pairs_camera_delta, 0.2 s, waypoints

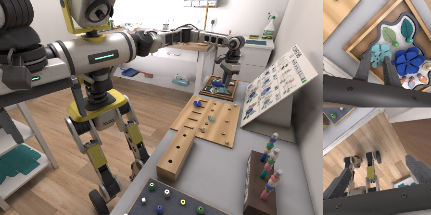R -226 32 349, 0 83 56, -73 38 -57, 110. L 341 -128 897, -4 83 55, -14 -55 82, 25. Base. Camera 457, 0 -83 -56

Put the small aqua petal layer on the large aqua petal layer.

R: position x=+0 y=+0 z=+0 | L: position x=+0 y=+5 z=+14 rotation rx=+0.1 ry=-0.6 rz=-0.9 grip=-3 | base forward=+0 left=+0 turn_left=+0.0
